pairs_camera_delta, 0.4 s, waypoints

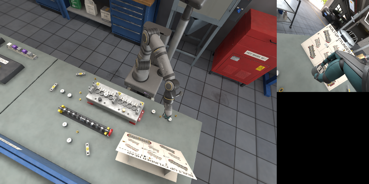R 172 146 827, -10 48 87, -5 87 -48, 15, tips 13 19 104, 13 56 105, 5 37 54. Base. Camera 990, 10 -48 -87

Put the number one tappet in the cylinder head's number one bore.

position x=+1 y=-2 z=-2 rotation rx=-0.1 ry=+0.7 rz=+1.2 grip=-15 thumb thumb_x=+1 thumb_y=+10 thumb_z=-2 index index_x=+1 index_y=-11 index_z=-3 middle middle_x=+0 middle_y=+0 middle_z=+0 | base forward=+0 left=+0 turn_left=+0.0
